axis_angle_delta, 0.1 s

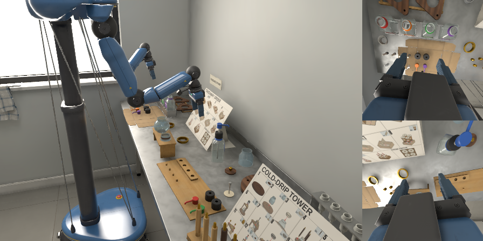R 540 -226 268, 18 6 -98, 4 -100 -5, 80. L 439 507 293, 24 1 -97, -6 -100 -2, 80. Base. Camera 25 -1558 824, 27 88 -40, 96 -29 1

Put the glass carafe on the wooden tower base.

right position: -0.1 -0.3 0.0; rotation: 0.94 -0.34 0.01 0.2
left position: -0.1 -0.3 0.2; rotation: 0.96 -0.28 0.04 0.2
base: 1.2 2.5 0.5
